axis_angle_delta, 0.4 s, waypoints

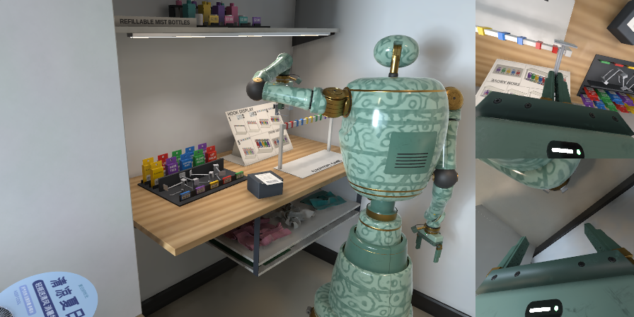R 87 -311 468, 0 0 -100, 98 18 0, 110. L 397 379 1136, 1 1 -100, -63 78 1, 4. Base. Camera -1395 764 1500, 94 -9 -33, -9 -100 1

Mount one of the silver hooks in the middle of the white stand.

right position: 0.0 0.0 0.0
left position: 4.2 -14.6 1.3; rotation: -0.64 0.08 -0.76 0.7; gripper: 0.0
